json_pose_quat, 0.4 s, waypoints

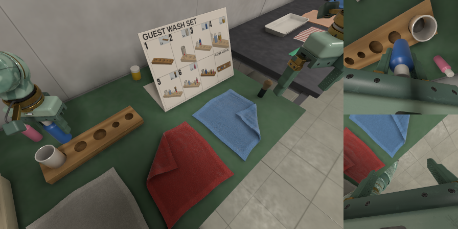R 432 -310 1081, 0 0 -100, 15 -99 0, 110. L 408 341 934, -1 1 -100, -3 100 1, 37. Base. Head 0 52. Camera 155 0 1331, 62 0 -79, 0 -100 0
{"right": {"position": [0.432, -0.310, 1.081], "rotation": [0.001, 0.997, 0.077, -0.001], "gripper": 0.110}, "left": {"position": [0.408, 0.341, 0.934], "rotation": [0.003, 0.016, -1.000, -0.003], "gripper": 0.037}, "base": [0.000, 0.000, 0.000], "head": [0.000, 0.908]}

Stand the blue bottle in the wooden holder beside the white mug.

{"left": {"position": [0.406, 0.322, 0.913], "rotation": [0.003, 0.017, -1.000, 0.001], "gripper": 0.033}, "head": [-0.002, 0.908]}
